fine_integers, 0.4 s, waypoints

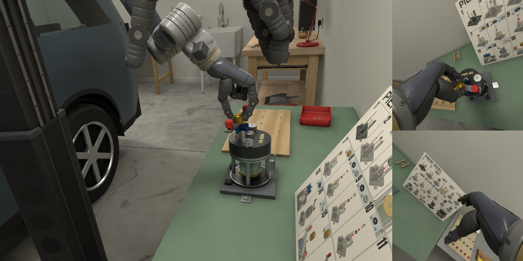R 368 -392 1248, 0 0 -100, 100 0 0, 96, tips 15 -12 123, 21 106 124, 4 106 125, -13 107 122, -28 104 102. L 414 -13 1033, 0 0 -100, -99 -17 0, 14, tips 21 -31 124, 23 -61 125, 5 -60 125, -10 -40 61, -21 -40 55. Base. Camera 387 -644 1288, -11 90 -42, 99 8 -8
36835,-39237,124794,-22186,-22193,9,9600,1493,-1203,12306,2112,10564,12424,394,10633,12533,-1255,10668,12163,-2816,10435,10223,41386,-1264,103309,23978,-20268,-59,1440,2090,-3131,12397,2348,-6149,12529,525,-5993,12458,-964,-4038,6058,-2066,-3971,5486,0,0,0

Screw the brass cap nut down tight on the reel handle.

36860,-39278,124788,-22189,-22193,7,9600,1492,-1201,12307,2112,10562,12425,393,10631,12533,-1256,10666,12164,-2816,10434,10224,41396,-1411,103333,17791,-25891,-31,45,1481,-5801,11344,2153,-4598,11983,559,-4982,12030,-958,-4126,5738,-2085,-4002,5231,-3,3,-1
